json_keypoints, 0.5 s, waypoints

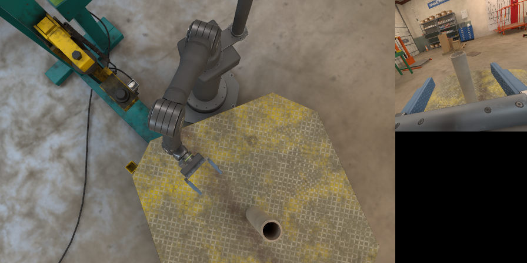R 306 475 845, -21 98 0, 98 21 -1, 110. Camera 294 398 2232, -5 -9 -99, -83 56 -1
{"arm": {"points": [330.7, 357.7, 845.4, 242.4, 461.7, 845.7, 369.6, 488.5, 844.9]}}

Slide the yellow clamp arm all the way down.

{"arm": {"points": [338.2, 230.2, 886.8, 290.0, 348.9, 886.9, 379.9, 351.4, 886.8]}}
